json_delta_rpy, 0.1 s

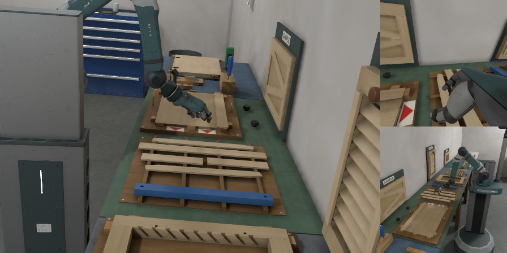R 103 -521 95, 48 -38 -79, -62 -79 0, 34, tips 15 13 124, 15 81 125, 6 44 74. Base. Camera -1347 -295 643, 92 -12 -37, -10 -99 8

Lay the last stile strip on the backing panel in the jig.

{"arm": {"position": {"x": -19.0, "y": 8.7, "z": 0.1}, "rotation": {"roll": -0.2, "pitch": -0.4, "yaw": -2.5}}}
